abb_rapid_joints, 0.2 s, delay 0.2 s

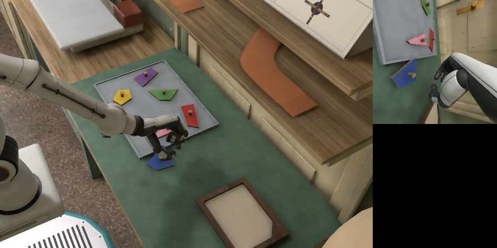R joints 12 2 137 -12 -14 -38, 596 -130 877, 34 -54 -77, 85 53 1, 5, tips 24 47 155, 25 85 157, 9 61 105, -14 57 93, -30 55 84. Torso joints 435. Camera 197 -930 1980, 32 60 -73, 88 -47 0
MoveAbsJ [12.4,2.3,137.1,-11.6,-14.2,-38.0], vmax, fine, tool0;
g_MoveTo 4.7;
Set_thumb [24.0,47.3,155.5];
Set_index [25.2,85.2,156.7];
Set_middle [8.7,61.5,104.7];
Set_ring [-13.7,57.0,93.1];
Set_little [-30.2,55.3,83.9];
Set_torso [434.7];

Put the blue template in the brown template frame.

MoveAbsJ [8.0,2.2,137.6,28.9,-14.5,-69.8], vmax, fine, tool0;
g_MoveTo 14.7;
Set_thumb [24.0,40.7,154.8];
Set_index [24.4,92.0,156.7];
Set_middle [8.4,61.4,105.0];
Set_ring [-13.7,57.1,93.5];
Set_little [-30.0,55.4,84.3];
